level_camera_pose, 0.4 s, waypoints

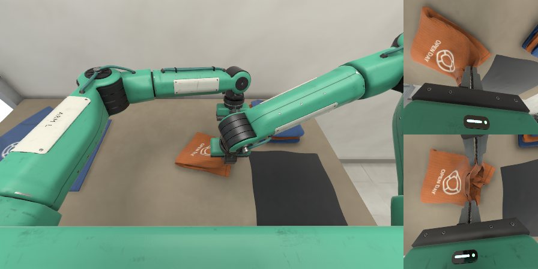R 81 494 286, 0 97 26, 100 0 0, 4. L 108 496 385, 0 95 -30, 100 0 0, 4. Base. Head 0 52. Camera 1408, 0 79 61, 100 0 0
R520624322500597526600500500004 L527624346500595470600500500004 B500500500 E500500

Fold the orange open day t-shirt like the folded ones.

R513624322500597526600500500006 L520624347500595470600500500006 B497473500
